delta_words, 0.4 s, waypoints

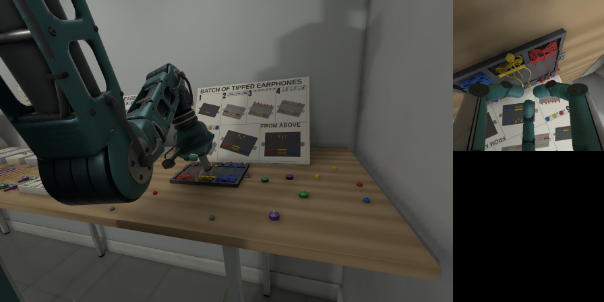R -93 194 565, 3 76 65, -42 -58 70, 19, tips 0 -17 137, 15 9 137, -16 9 137. Base. Camera 255, -3 30 95, 100 10 0

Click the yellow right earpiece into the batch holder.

R left 5 down 9 near 18 tipnear 19 ccw 31 tipright 16 close 1t500500500i500500500m500500500 B500500500
